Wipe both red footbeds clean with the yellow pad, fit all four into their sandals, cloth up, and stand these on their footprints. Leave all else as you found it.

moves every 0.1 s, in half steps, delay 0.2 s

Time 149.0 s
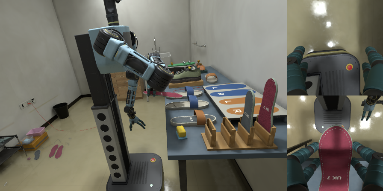C521 R505594487482598502509499600059t518463631i519539631m481539631r481463631e511546410 L460696555518596522597486481112t519566631i519434631m481434631r481566631e469571556

R560542490501500496500
R562538490
R560532490501500494500
R560528492501500492500
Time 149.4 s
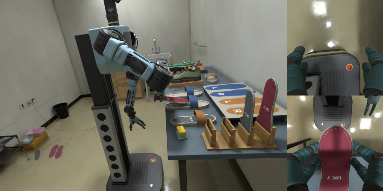C521 R514600486482598502509499600059t518463631i519539631m481539631r481463631e511545409 L460696555518596522597486481112t519566631i519434631m481434631r481566631e469571556

R556524491499500490500
R554522491499500490500
R550520490499500490500
R545518492499500490500
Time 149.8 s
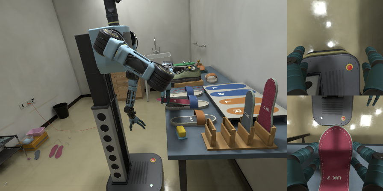C521 R524605484486599502508499600059t518463631i519539631m481539631r481463631e512545409 L460696555518596522597486481112t519566631i519434631m481434631r481566631e469571556

R543518492498500488500
R539516491497500490500
R537514491499500490500
R533512492499500490500
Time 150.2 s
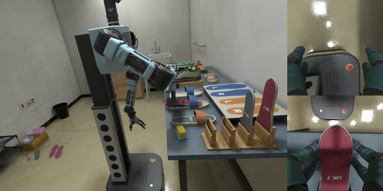C521 R532609483492600501508499600059t518463631i519539631m481539631r481463631e513544410 L460696555518596522597486481112t519566631i519434631m481434631r481566631e469571556

R527510493
R519506496
hold
R502500498500500498500
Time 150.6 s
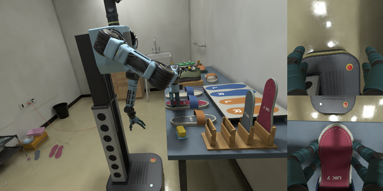C521 R538611482496600501508499600059t518463631i519539631m481539631r481463631e513544411 L460696555518596522597486481112t519566631i519434631m481434631r481566631e469571556

hold
hold
hold
hold
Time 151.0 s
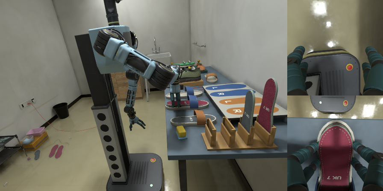C521 R538611482496600501508499600059t518463631i519539631m481539631r481463631e513544410 L460696555518596522597486481112t519566631i519434631m481434631r481566631e469571556

R498498498
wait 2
R498498498t500508499i500487498m500486498r500513498
R498496498t500501500i500501500m500499500r500499500
Rt500498500i500502500m500502500r500498500
Rt500496500i500504500m500504500r500496500
Rt500493500i500505500m500506500r500494500
R498498500t500493500i500505500
